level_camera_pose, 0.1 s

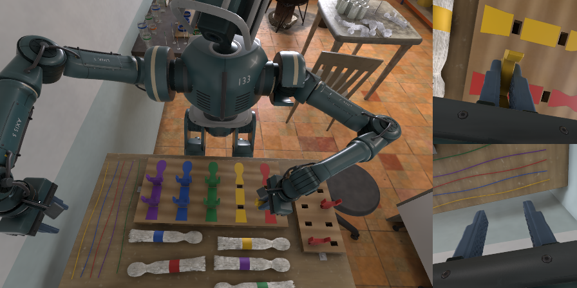R -382 549 146, 0 100 1, -2 1 -100, 46. L 170 704 236, -33 94 1, 2 0 100, 11. Base. Camera 771, 2 83 56, 100 -2 0
R404637286500600501498501400046 L543676309467594501502500600011 B500500500

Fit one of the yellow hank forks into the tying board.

L531677311466594501502500600000
